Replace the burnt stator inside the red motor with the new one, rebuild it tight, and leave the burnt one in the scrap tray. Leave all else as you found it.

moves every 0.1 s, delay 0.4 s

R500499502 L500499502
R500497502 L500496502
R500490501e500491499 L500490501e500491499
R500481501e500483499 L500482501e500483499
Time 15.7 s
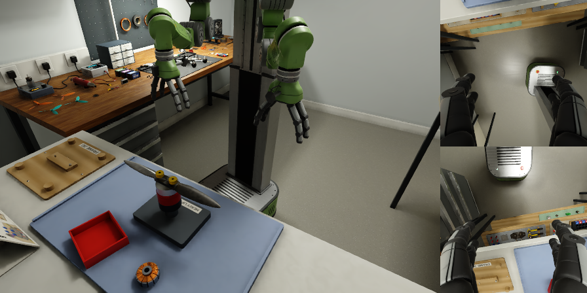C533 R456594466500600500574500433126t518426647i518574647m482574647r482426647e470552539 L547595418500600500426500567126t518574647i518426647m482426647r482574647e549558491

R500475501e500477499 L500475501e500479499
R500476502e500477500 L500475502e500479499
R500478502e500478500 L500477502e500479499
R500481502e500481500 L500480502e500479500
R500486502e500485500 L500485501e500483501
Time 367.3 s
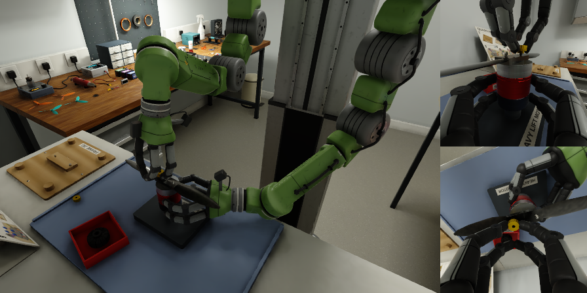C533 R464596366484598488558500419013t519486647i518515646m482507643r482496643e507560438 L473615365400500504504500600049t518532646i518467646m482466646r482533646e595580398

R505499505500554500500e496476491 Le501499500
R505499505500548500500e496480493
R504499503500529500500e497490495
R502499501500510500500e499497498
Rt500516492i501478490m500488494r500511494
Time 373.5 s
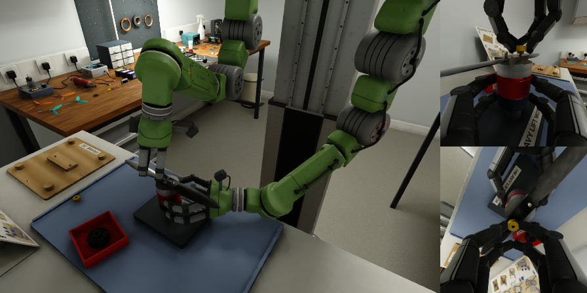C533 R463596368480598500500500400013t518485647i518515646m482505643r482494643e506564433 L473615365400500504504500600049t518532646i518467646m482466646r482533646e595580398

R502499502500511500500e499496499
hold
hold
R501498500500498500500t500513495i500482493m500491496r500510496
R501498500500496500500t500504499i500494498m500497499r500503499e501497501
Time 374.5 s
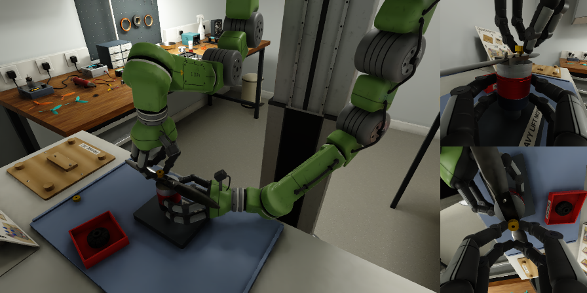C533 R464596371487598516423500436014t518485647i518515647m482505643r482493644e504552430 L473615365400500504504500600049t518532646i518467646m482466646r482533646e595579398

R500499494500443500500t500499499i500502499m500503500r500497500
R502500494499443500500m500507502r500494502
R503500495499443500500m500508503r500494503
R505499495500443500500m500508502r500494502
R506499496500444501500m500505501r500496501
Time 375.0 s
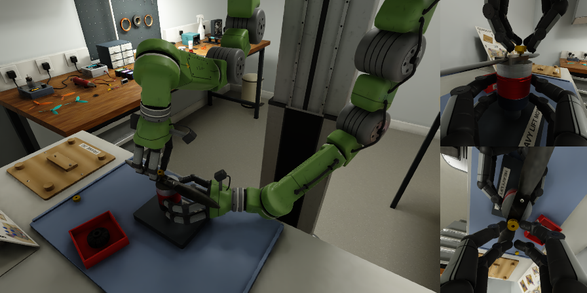C533 R463595369481598504478500402020t518482647i518518647m482507643r482491644e507553435 L473615365400500504504500600049t518532646i518467646m482466646r482533646e595579398

R506500497500443500500m500503501
R507500498500443500500m500502501r500498500e497490501 Le500501500
R507499499499443500500
R508499501500443500500
R507499503500443500500e492496491
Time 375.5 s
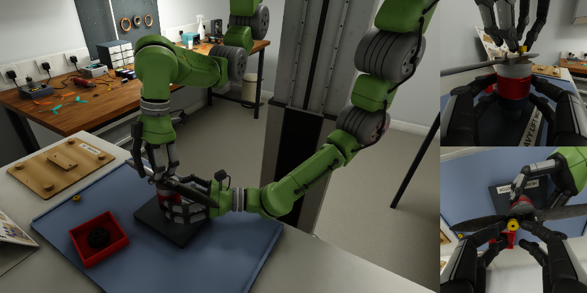C533 R465595365489598484581500442022t518481646i518519646m482517646r482483646e508553440 L473615365400500504504500600049t518532646i518467646m482466646r482533646e595579398

R507499504500443500500e491498489
R506499505500442500500e491496488
R505499505499442500500e491492488
R504499506499443500500e492490488 Le499499499
R503499507500445500500e494488488 Le500501500
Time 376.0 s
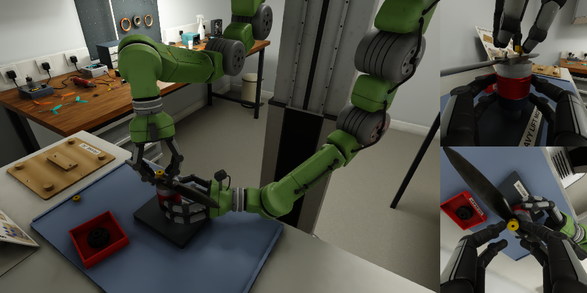C533 R469595365509598483591499543022t518481646i518519646m482519647r482481646e505549439 L473615365400500504504500600049t518532646i518467646m482466646r482533646e595579398

R502500506500454500500e495493490
R501500505500467500500
R501500503500482501500
hold
R501500501500499500500
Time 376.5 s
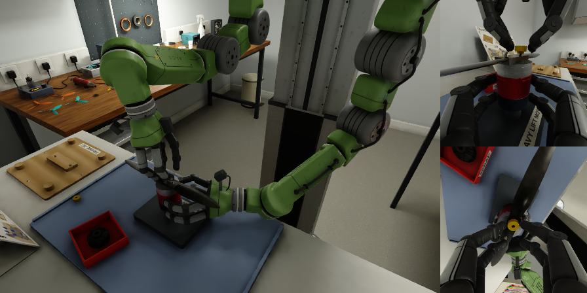C533 R471595368520598499508500600022t518481646i518519646m482519647r482481646e501544432 L473615365400500504504500600049t518532646i518467646m482466646r482533646e595579398

hold
hold
R501499500500502500500t500502500i500498500m500497500r500502500
R501498500t500504500i500496500m500495500r500504500
R501498500500503500500
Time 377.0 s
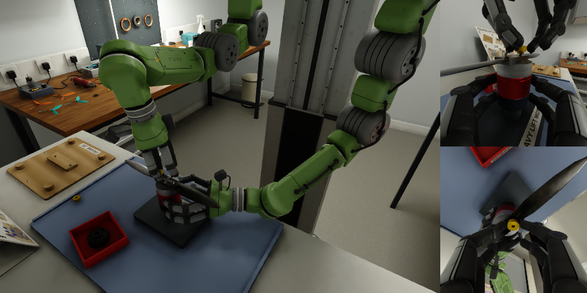C533 R471596369519598505476500597022t518481646i518519646m482519647r482481646e501543431 L473615365400500504504500600049t518532646i518467646m482466646r482533646e595579398

R501499500500503500500t500504500i500496500m500495500r500504500
R501500500500505500500t500499500i500501500r500504500
R501499499500509501500t500503499i500495498m500495498r500504499
R501499498500521501500t500509496i500486494m500488494r500512495
R501500497500534500500t500516493i500478490m500481490r500518491
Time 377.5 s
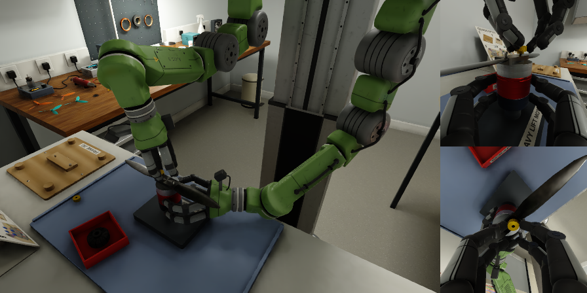C533 R471595369520598505479499598017t518483646i518517646m482515647r482484646e500543431 L473615365400500504504500600049t518532646i518467646m482466646r482533646e595579398

R500500495499547500500i500478490m500483491r500517491
R499499494500555500500t500516494i500478491m500487494r500513494
R497499495500558500500t500515494r500513494
R496499496500559500500
R495500497500559500500
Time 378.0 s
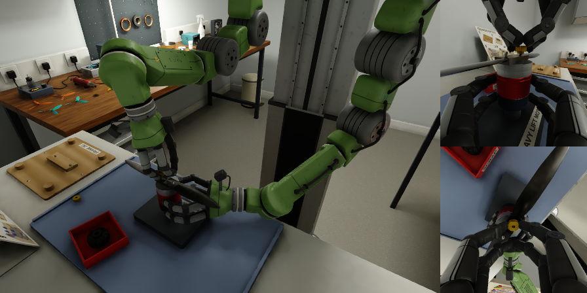C533 R471596368520598499511499599014t518485646i518515646m482505643r482493643e501547432 L473615365400500504504500600049t518532646i518467646m482466646r482533646e595579398

R495500498500559500500
R495499499500559500500
R494499501500559500500
R494500503500559500500
R495500504500559500500
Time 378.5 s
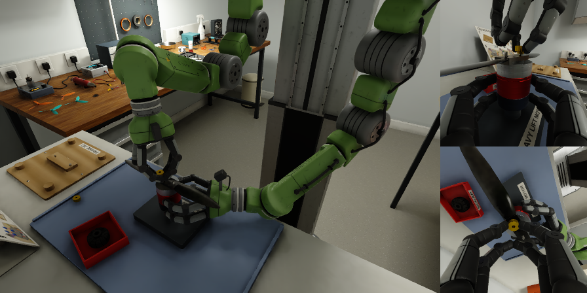C533 R468596365508598482592500539013t518486646i518515646m482504643r482493643e504559437 L473615365400500504504500600049t518532646i518467646m482466646r482533646e595579398

R496499505500559500500
R497500506500559500500
R498500506500559500500
R500500507500559500500
R502500507500558500500e497486490 Le500501500
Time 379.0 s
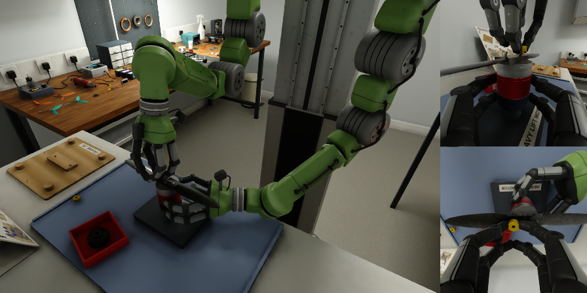C533 R464596365488598485577500436013t518485646i518515646m482504643r482493643e506564437 L473615365400500504504500600049t518532646i518467646m482466646r482533646e595579398

R503500507500558500500e497477492 Le500501500
R504499506500556500500e496475492 Le501500500
R504499505500549500500e496478493 Le500500499
R503499503500529500500e497487496
R502499502500511500500
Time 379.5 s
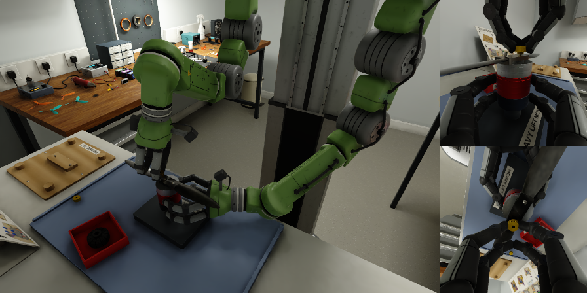C533 R463596369481598504479500402013t518485646i518515646m482504643r482493643e505562432 L473615365400500504504500600049t518532646i518467646m482466646r482533646e595579398

hold
hold
hold
hold
R500500501
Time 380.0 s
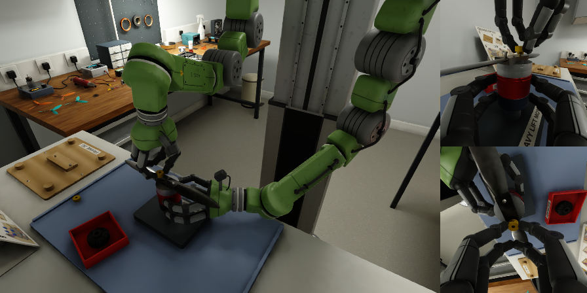C533 R465596371488598516422500438013t518485646i518515646m482504643r482493643e504553429 L473615365400500504504500600049t518532646i518467646m482466646r482533646e595579398

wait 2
R500499501500499500500t500512495i500483493m500490495r500510495
R500498501500496500500t500504498i500494498m500497498r500503498e501497502
R499498500500486501500t500499500i500501500m500501500r500499500e503495504 Le499499499
R499499499500475501500t500499500i500501500m500501500r500499500
R499499497500461500500t500499500i500502500m500502500r500499500
R498499495500449499500t500498500i500502500m500502500r500498500
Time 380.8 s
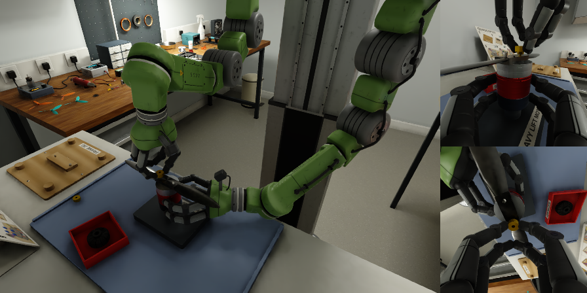C533 R464596372488598515422500437014t518485646i518515646m482505643r482493643e504553429 L473615365400500504504500600049t518532646i518467646m482466646r482533646e595579398

R499499494500444500500t500497500m500502500r500498500
R500500494499443500500t500498500e506500515 Le500501500
R502500494499443500500t500499500m500507502r500495502e505500513
R503499495500443500500m500509503r500493502
R504499495500443500500m500509503r500493502
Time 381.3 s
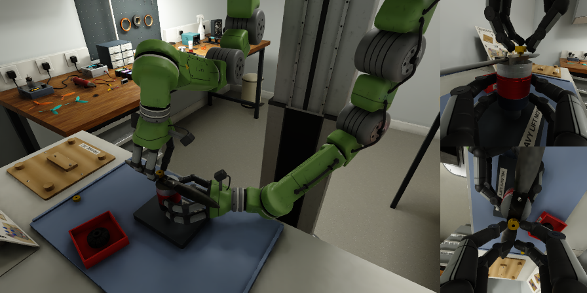C533 R463595369481598505478500402020t518482647i518518647m482507643r482491643e506553433 L473615365400500504504500600049t518532646i518467646m482466646r482533646e595579398

R505499495500443500500
R507500497500443500500m500503501r500497501
R507499498500443500500r500498501
R508500500500443500500m500501500
R508499501499443500500m500501500
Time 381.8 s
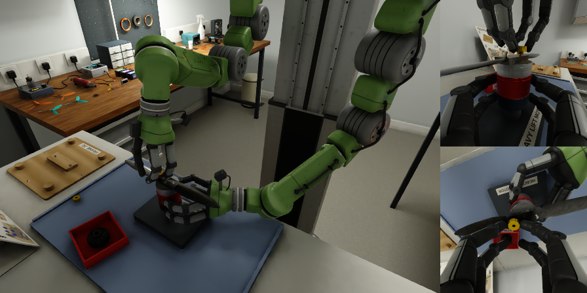C533 R464595365487598485575500434022t518480647i518519647m482516646r482484645e508553440 L473615365400500504504500600049t518532646i518467646m482466646r482533646e595580398

R508499502499443500500e492495493
R507499504500443500500e491496490
R506499505500443500500e491494488
R505499506500443500500e491491488
R504500506500442500500e492488488 Le500501500
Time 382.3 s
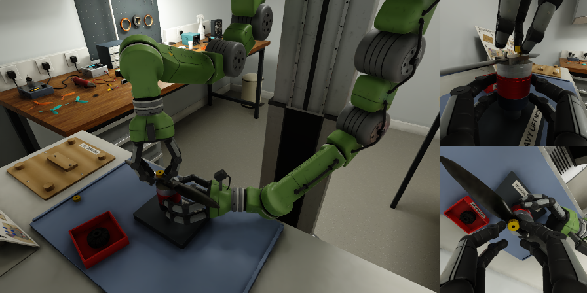C533 R468595365505598481597500523022t518480647i518519647m482518646r482481646e506549440 L473615365400500504504500600049t518532646i518467646m482466646r482533646e595579398

R503500507500444500500e493489488
R502500506500455500500e496492491
R501500504499467500500e497496494
R501500503500482500500
R501499502500494500500
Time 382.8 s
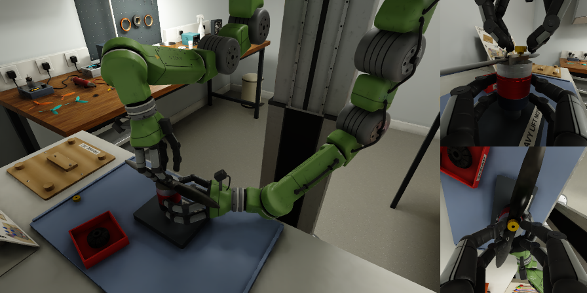C533 R471596368520598497517499599022t518480647i518519647m482519646r482481646e502545434 L473615365400500504504500600049t518532646i518467646m482466646r482533646e595579398

hold
hold
R501500500500501501500t500505500i500495500m500495500r500505500
R501500499500502501500
R501499500500503500500t500505500i500495500r500505500
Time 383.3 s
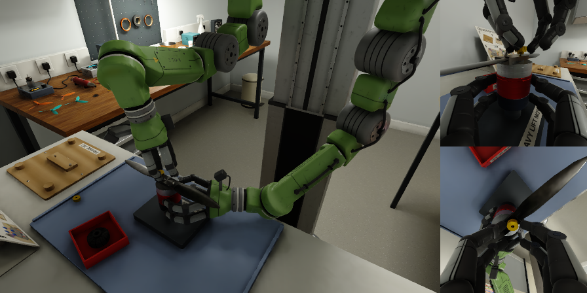C533 R471596370520598505477500597022t518480647i518519647m482519646r482481646e500543431 L473615365400500504504500600049t518532646i518467646m482466646r482533646e595579398

R501499500500503500500t500503499i500496499m500497499r500503499
R501499500500505500500t500508496i500487494m500490495r500510495
R501499499500509500500t500514493i500479490m500482491r500518491
R501499498500521500500t500516493i500477489m500481491r500519491
R501499496500535500500t500516493i500477489m500487494r500513494
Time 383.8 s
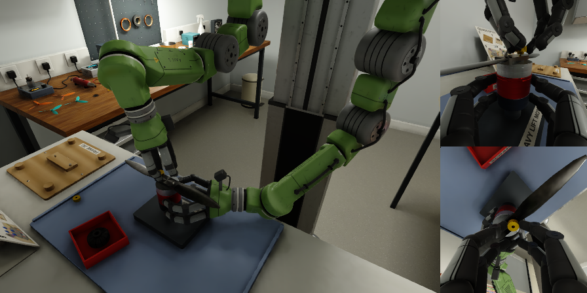C533 R471596369519598504480500598016t518484647i518516647m482514646r482486647e500543431 L473615365400500504504500600049t518532646i518467646m482466646r482533646e595579398

R500499495499547500500
R498499495500554501500
R497499495500558500500
R496499495500559500500
R495499497500559500500
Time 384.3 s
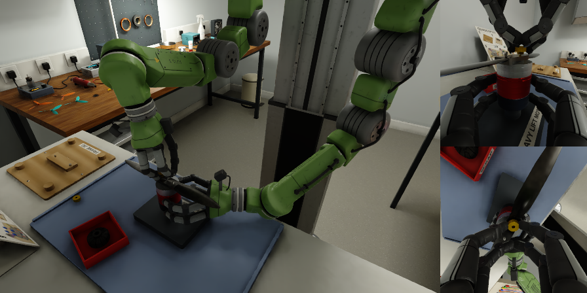C533 R471596368520598498511499599013t518485646i518515646m482506642r482495642e501547432 L473615365400500504504500600049t518532646i518467646m482466646r482533646e595579398

R495499498500559500500
R494499500500559500500
R494499501500559500500
R494499503500559500500
R495499504500559500500
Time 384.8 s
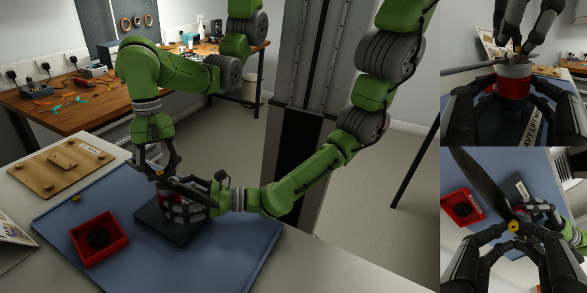C533 R468596364506598481596500529013t518485646i518515646m482506642r482495642e504559437 L473615365400500504504500600049t518532646i518467646m482466646r482533646e595579398

R496499505501559500500
R497499506501559500500
R498499507500559500500
R500499507500559500500
R501499507500558500500e497485490 Le500501500
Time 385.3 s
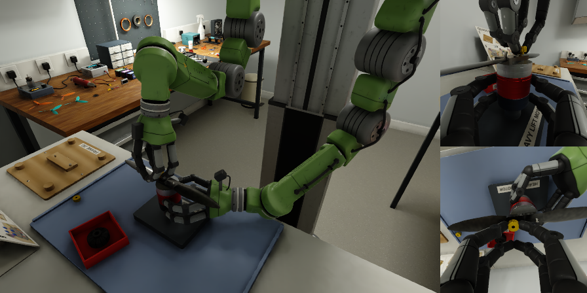C533 R464596366486598486570500428013t518485646i518515646m482506642r482495642e506564437 L473615365400500504504500600049t518532646i518467646m482466646r482533646e595579398

R502499507500558500500e497476492 Le500502500
R504499507500555500500e497475493 Le500502500
R505499505500549500500e496478494 Le501501500
R503499504500530500500e497487496
Re499496499
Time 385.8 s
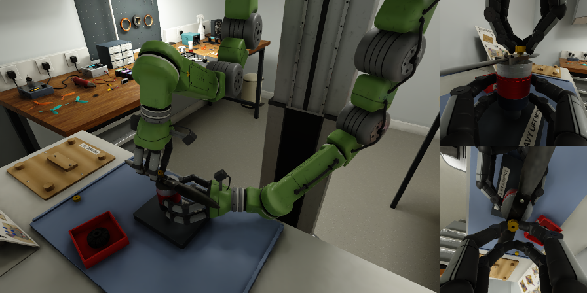C533 R463596370481598506468500405013t518485646i518514646m482506642r482495642e505562432 L473615365400500504504500600049t518532646i518467646m482466646r482533646e595579398

R501499501
hold
Rt500512496i500482493m500491496r500509496
R501498501t500504499i500494498m500497499r500503499
R501498501500496500500t500499500i500501500m500501500r500499500e501497501
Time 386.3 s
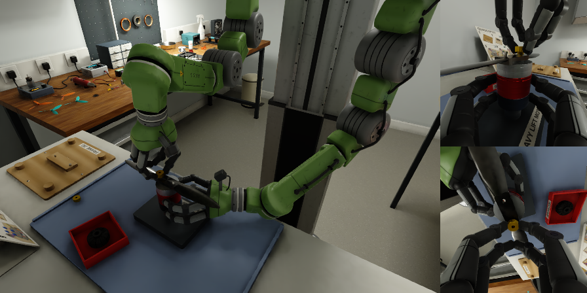C533 R464596371488598516422500438013t518485646i518514646m482506642r482495642e504553430 L473615365400500504504500600049t518532646i518467646m482466646r482533646e595579398

R500498500500487500500m500501500r500499500e502495503 Le499499499
R499499498500475500500t500498500i500501500m500502500r500498500
R498499497500460500500t500498500i500502500m500502500r500498500
R498499495499449500500
R499499494499444500500e507501515 Le500501500
R500500494500443500500m500504501r500495501
R502500494500443501500m500507502r500493502
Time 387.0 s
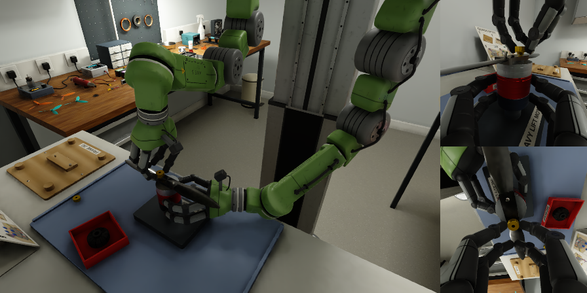C533 R464596371485598513435500424018t518483647i518517647m482508643r482493643e505552431 L473615365400500504504500600049t518532646i518467646m482466646r482533646e595579398

R503499494500443500500m500508503r500492503
R504499495500443500500i500501500r500494502
R506499496500443500500m500504502r500496502
R507500497499443500500
R507499498499443500500
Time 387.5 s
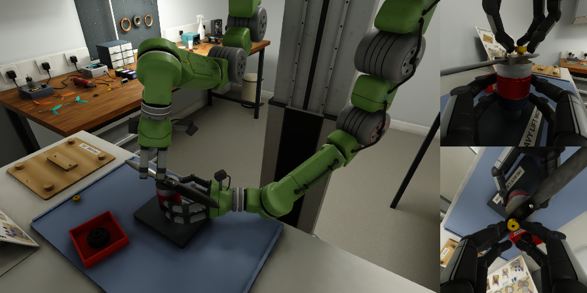C533 R463596367481598494531500405021t518481647i518518647m482512644r482488644e508553438 L473615365400500504504500600049t518532646i518467646m482466646r482533646e595579398

R507499500500443500500m500501500r500499500
R508499501500443500500
R508500502500443500500e492495492
R507500504500443500500e491497490
R506499505500443500500e491494488
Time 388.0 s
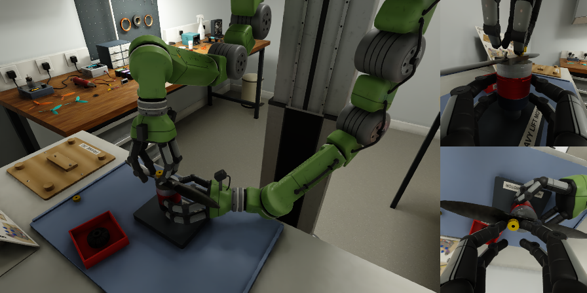C533 R466596364497598480598500481022t518481647i518519647m482518647r482481647e507551441 L473615365400500504504500600049t518532646i518467646m482466646r482533646e595579398

R505498506500443500500e491493488
R504499507500443500500e492490488 Le499500500
R503500507499444500500e494489488
R502500506499454500500e496491491 Le501503500
R501500504500467500500e497495493
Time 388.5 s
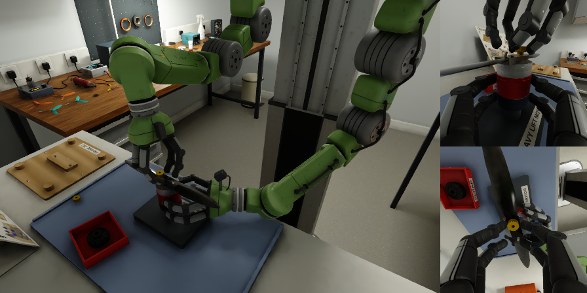C533 R470596366516598488565499576022t518481647i518519647m482519647r482481647e503548436 L473615365400500504504500600049t518532646i518467646m482466646r482533646e595579398

R501500502500482500500
hold
hold
R501499501
Rt500503500i500497500m500497500r500503500
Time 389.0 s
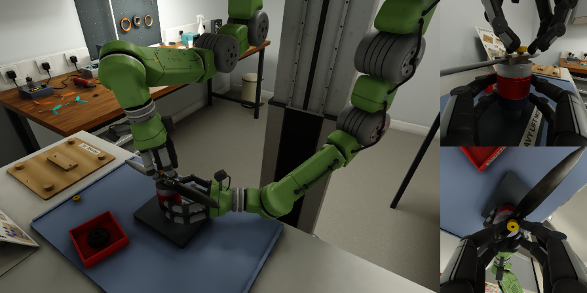C533 R471596369520598504482500598022t518481647i518519647m482519647r482481647e501544431 L473615365400500504504500600049t518532646i518467646m482466646r482533646e595580398

R501499501500501501500t500505500i500495500m500495500r500505500
R501499500500502501500t500505500i500495500r500505500
R501499500500503500500t500500499i500495500m500495500r500505500
R501499501500503500500t500506497i500491496m500493497r500507497
R501499500500505500500t500512495i500483492m500485493r500515493
R501499499500509500500t500517493i500477489m500481490r500519490
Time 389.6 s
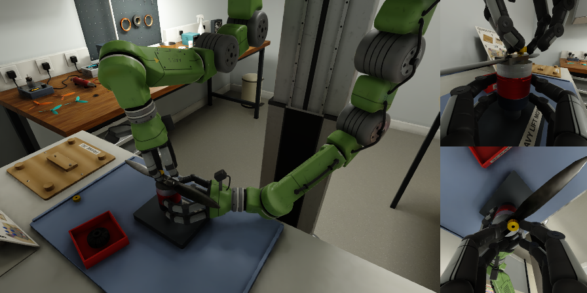C533 R471596369519598505477500597018t518483647i518517647m482517647r482483647e501543431 L473615365400500504504500600049t518532646i518467646m482466646r482533646e595580398

R501499498500520500500i500478490 Li500547478m500548477
R501499497500532500500t500517493i500477490m500487494r500513494
R500499496500544500500
R499499495500551500500
R498499495500555500500
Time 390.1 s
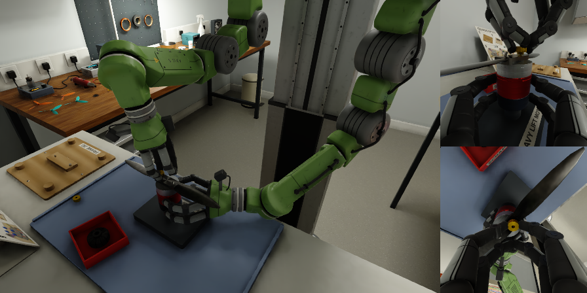C533 R471596369520598502490500600014t518485646i518515646m482506643r482494643e501544431 L473615365400500504504500600049t518532646i518467646m482466646r482533646e595580398

R496499496500556501500
R496499497500556500500
R495499498500555500500
R495499499500555500500
R495499500500556500500
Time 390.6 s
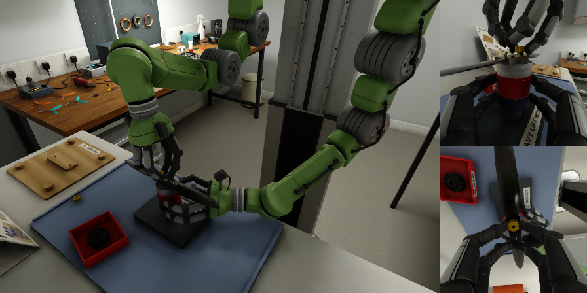C533 R470596365514598486570500571013t518485646i518515646m482505643r482494643e502554435 L473615365400500504504500600049t518532646i518467646m482466646r482533646e595580398

R495499502500556500500
R495499503500556500500
R495499504500556500500
R496499505500556500500
R498499506500555500500
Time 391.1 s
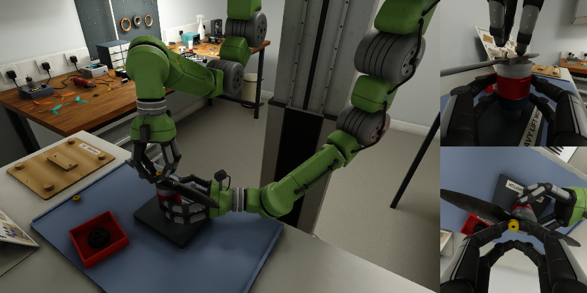C533 R466596364495598481597500476013t518485646i518515647m482505643r482494643e506563438 L473615365400500504504500600049t518532646i518467646m482466646r482533646e595580398

R499499507500555500500
R500499507500556500500e497491489 Le499500500
R501499507500555500500e497484490 Le499500500
R503499506500552500500e497480492 Le500500499
R503499506500546500500e497479493 Le500500500
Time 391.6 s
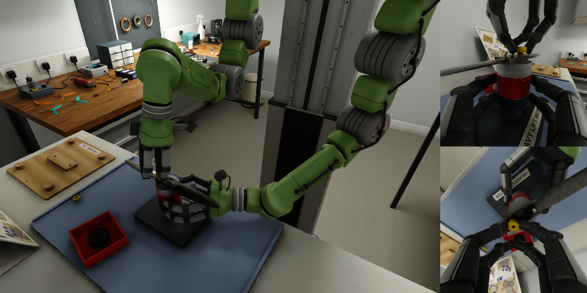C533 R463596367481598494529500404013t518486646i518515647m482505643r482494643e506565435 L473615365400500504504500600049t518532646i518467646m482466646r482533646e595580398

R502498504500528500500e498487496
Re499496498
R501499501
hold
Rt501512495i499482492m500490495r500510495
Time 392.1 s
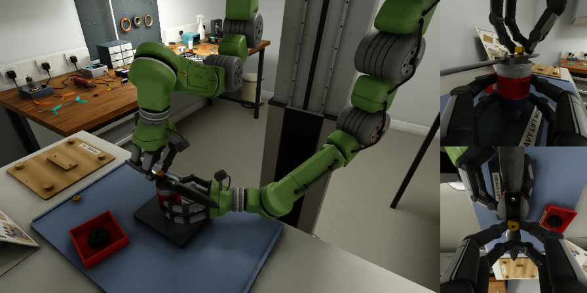C533 R464596371484598512441500419014t517485647i518515647m482505643r482494643e505557431 L473615365400500504504500600049t518532646i518467646m482466646r482533646e595580398

Rt500504499i500494498m500497499r500503499
R502499500500498500500t500499500i500501500m500501500r500499500
R501499500500497500500t500499500i500501500m500501500r500499500e501496501
R501499500500496500500t500498500i500501500m500502500r500498500e501495502 Le500500500
R500499500500489500500t500498500i500502500m500502500r500498500e501498503
R500500499500482500500t500496500i500504500m500504500r500496500
R500499498499478500500t500498500m500503500r500497500
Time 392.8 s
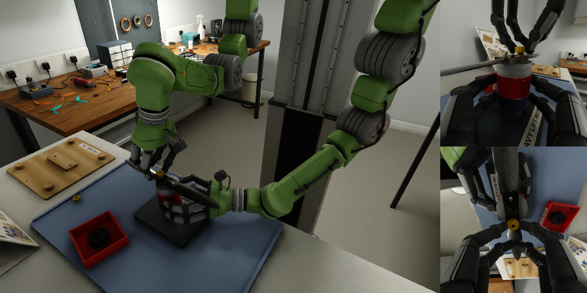C533 R464596371484598512440500420016t517484647i518516647m482506643r482493643e505556431 L473615365400500504504500600049t518532646i518467646m482466646r482533646e595579398

R500499498500479500500t500499499i500502499m500506501r500494501
R500499499500487500500t501500499m500507502r500493502
Rm500507503r500493503
Rt501500500m500506502r500495502
Rr500497501
